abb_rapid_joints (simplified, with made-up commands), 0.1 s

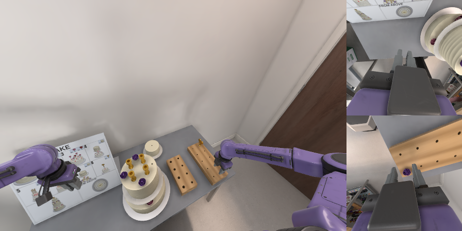R joints 93 74 54 109 -82 -70 -39, 413 -368 118, -1 0 -100, 99 10 -1, 42. L joints 159 71 13 125 -55 -87 64, 402 339 298, 0 0 -100, 0 -100 0, 14. Torso joints 820. Base. Camera 134 -18 827, 76 -16 -63, -21 -98 0
T_ROB_R: MoveAbsJ [93.0,74.5,54.4,109.3,-81.6,-69.6,-39.1], v10, fine, tool0;
T_ROB_R: g_MoveTo 41.8;
T_ROB_L: MoveAbsJ [159.4,71.1,13.0,124.6,-54.6,-86.6,63.9], v10, fine, tool0;
T_ROB_L: g_MoveTo 14.0;
Set_torso [820.0];
Set_base [0.0,0.0,0.0];

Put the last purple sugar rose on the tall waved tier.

T_ROB_R: MoveAbsJ [91.0,75.3,53.5,103.0,-81.4,-64.8,-55.2], v300, fine, tool0;
T_ROB_L: MoveAbsJ [159.4,71.2,13.0,124.7,-54.7,-86.6,63.9], v10, fine, tool0;
